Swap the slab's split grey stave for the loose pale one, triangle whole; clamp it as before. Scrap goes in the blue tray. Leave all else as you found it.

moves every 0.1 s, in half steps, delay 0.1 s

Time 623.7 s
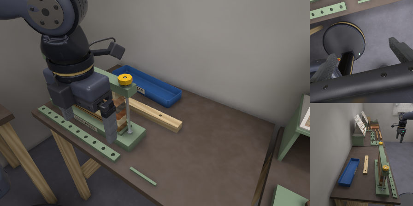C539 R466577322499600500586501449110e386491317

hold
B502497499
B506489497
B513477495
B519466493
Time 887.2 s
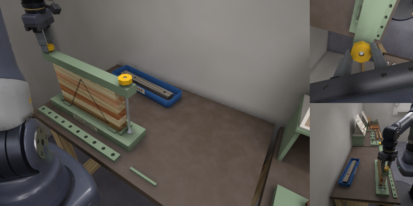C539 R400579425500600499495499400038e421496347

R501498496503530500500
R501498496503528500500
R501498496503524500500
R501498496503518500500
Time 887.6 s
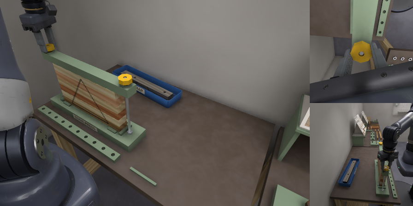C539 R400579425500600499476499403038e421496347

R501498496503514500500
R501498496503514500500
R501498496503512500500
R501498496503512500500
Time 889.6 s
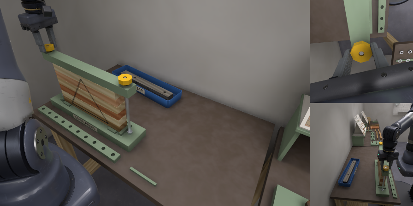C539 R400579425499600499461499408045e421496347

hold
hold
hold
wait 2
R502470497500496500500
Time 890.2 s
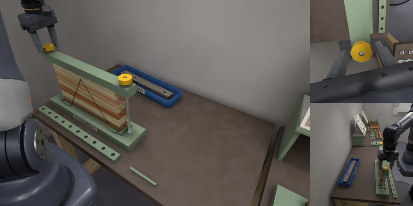C539 R400579425500600500461500408058e421496347

R505444494500488500500
R528448479500472500500
R554470461500454500500
R580486443500442500500
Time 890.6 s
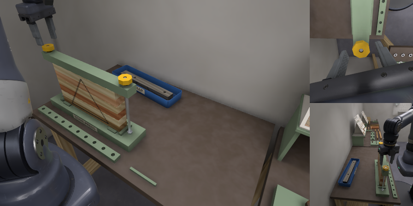C539 R406570421500600500481500402058e424493340

R595496434500438500500
R603500430500436500500
R604500428498434499500
R604500428500434497500
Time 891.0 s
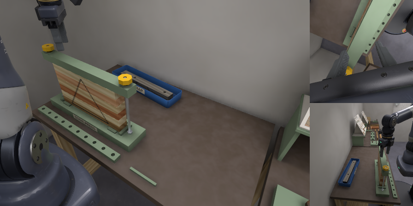C539 R424570408499600500523500403058e429490328

R601500428500436497500
R605500426498434499500
R604500428498434499500
R604502428498434499500
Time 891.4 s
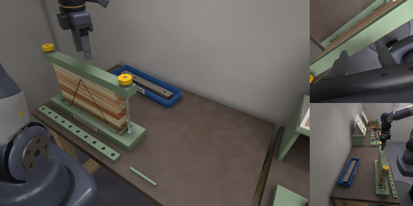C539 R449570391499600501571501430058e430488312

R601502428500436497500
R603502430498436496500
R595500434497442498500
R578500446498452499500
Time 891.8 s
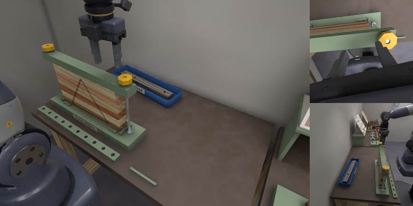C539 R468571378500600501593501464058e428488307

R556500462498466499500
R530500480498482499500
R510500493498494499500
hold
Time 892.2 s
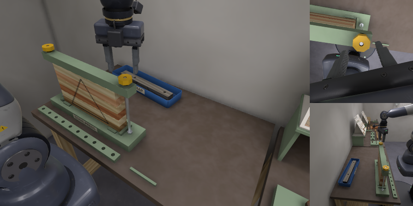C539 R478571371499600500599501485058e427488307

hold
R502502504501474498500
R504508505500450500500
R502522504498450499500
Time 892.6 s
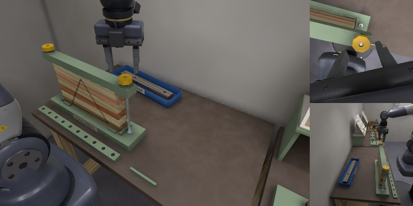C539 R478571371500600500600500498058e428488307

R500534503500462500500
R500538500500480500500
R502532501500494500460
R500518500500500500460
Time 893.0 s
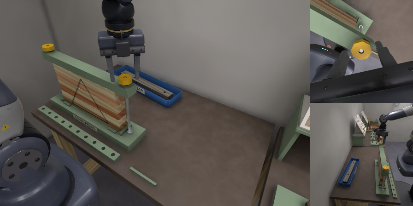C539 R478578372500600500598500521058e430488310

R501506498500500500460
R501500498500500500460
R501500498500500500490
R501500498500500500490
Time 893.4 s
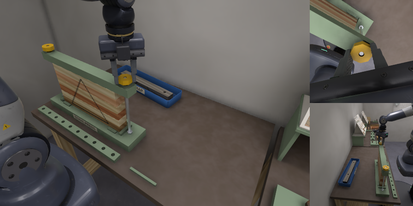C539 R478580372500600500598500522038e430488311

R501500498500500500490
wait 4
R501500498500516500500
R501500498501532498500
R501500498501538498500
R501500498501538498500
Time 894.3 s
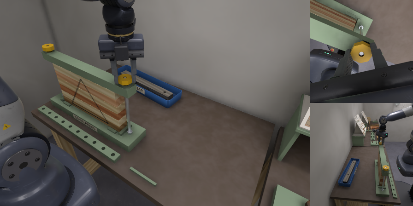C539 R478580372500600500600500507038e430488311

R501500498501540498500
R501500498501538498500
R501500498501538498500
R501500498501538498500
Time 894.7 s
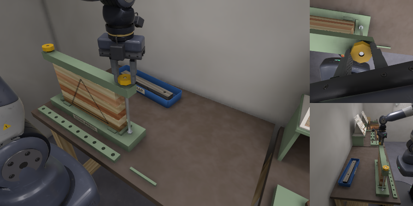C539 R478580372500600500598500480038e430488311

R501500498501538498500
R501500498501538498500
R501500498501538498500
R501500498501540498500
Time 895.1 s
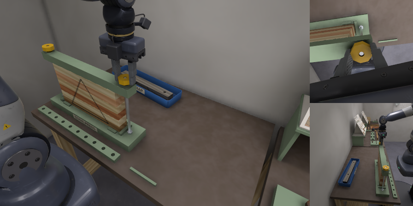C539 R478580372500600500589500454038e430488311

R500500500501540498500
R500500500501538498500
R500500500501538498500
R500500500501538498500
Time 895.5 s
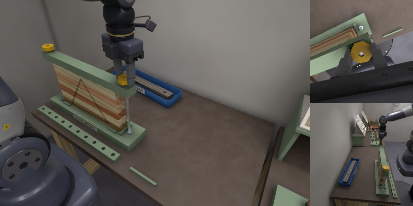C539 R478580372500600500570500428038e430488311

R500500500501540498500
R500500500501540498500
R500500500501540498500
R500498500501540498500
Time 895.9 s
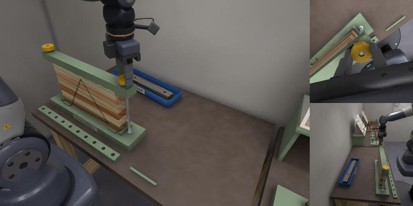C539 R478580372500600500550500414038e430488311

R500498500501538498500
R500498500501536498500
R500498500501530498500
R500498500501522498500
